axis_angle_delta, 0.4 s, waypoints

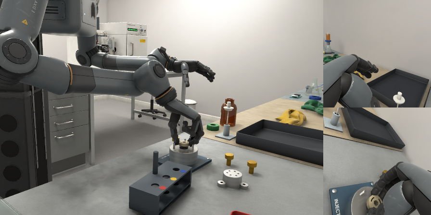R 447 -191 69, 2 -1 -100, 100 1 2, 24, tips 17 24 124, 25 63 125, 6 64 124, -14 43 56. L 540 152 216, 43 -64 -64, -90 -29 -33, 96, tips 17 13 122, 29 -106 123, 6 -107 125, -18 -107 121. Base. Camera 341 -971 337, 4 98 -21, 100 -3 4

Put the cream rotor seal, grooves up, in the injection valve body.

right position: 0.1 0.0 -0.1; rotation: 0.70 -0.07 0.71 3.7; gripper: 0.9; thumb: 0.1 1.6 -0.3; index: 0.0 -0.5 -0.1; middle: 0.0 -0.7 -0.2; ring: 0.0 0.0 0.0
left position: 0.1 0.0 -0.1; rotation: 0.11 0.99 0.05 0.1
base: 0.0 0.0 0.0
